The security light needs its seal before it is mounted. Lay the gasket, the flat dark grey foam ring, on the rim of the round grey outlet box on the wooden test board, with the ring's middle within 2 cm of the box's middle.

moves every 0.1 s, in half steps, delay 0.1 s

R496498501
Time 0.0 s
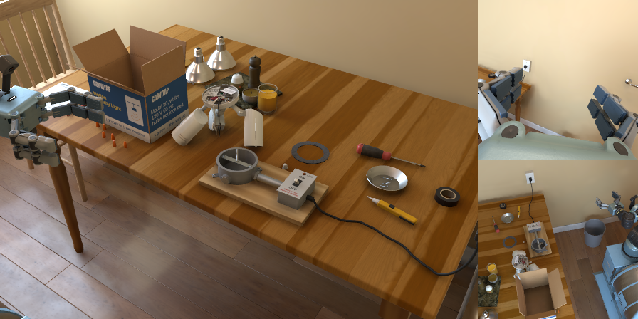C536 R437612416594508467467500406120

R506500516501500501500
R521502535504500504500
R535504557507502507500
R547510571509502510500
R558518583512502513500
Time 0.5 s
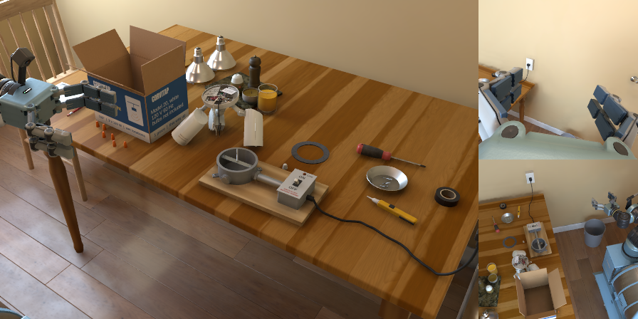C536 R443613424593512466466502406120

R565522587515500516500
R566528591519500518500
R566532589522502521500
R566536589521502524500
R566538589521500524500
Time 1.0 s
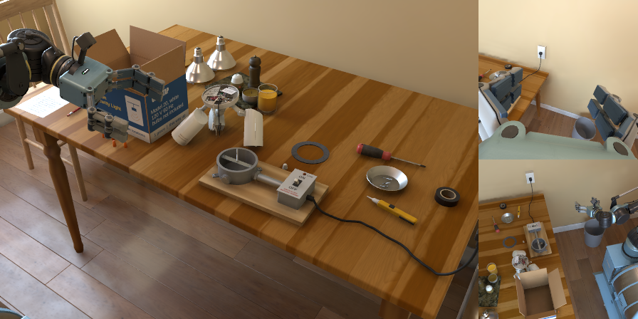C536 R461620446589532467462511408120

R566542589524500524500
R566544586526502525489
R565546584525502528500
R565548584527502527479
R565550584527502527500
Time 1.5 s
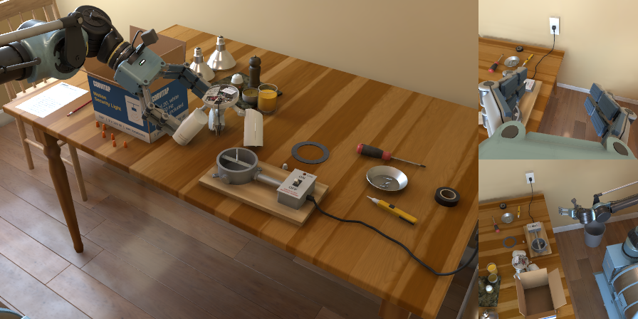C536 R479632468578557475456521413104

R566550583527502527489
R565552581527502527500
R564554580527502527488
R562556581527502527500
R562558579526502525488
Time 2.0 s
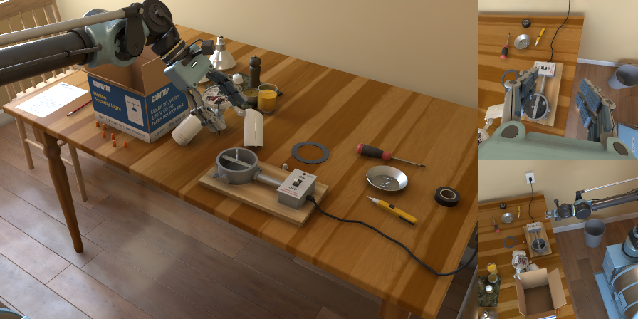C536 R495645487563576487448529420078

R562560579526500525500
R561562577524500524488
R561564577524502524500
R560566576523502523489
R560568573522502521500
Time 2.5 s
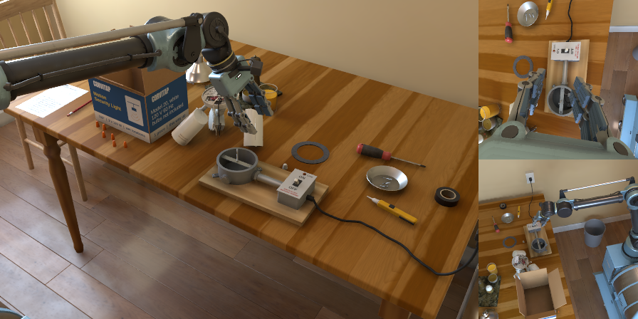C536 R513663509542590506438533429052

R558568571520502520493
R558572571519502518500
R557576567516502515500
R555578564513500512500
R552580561508500509500
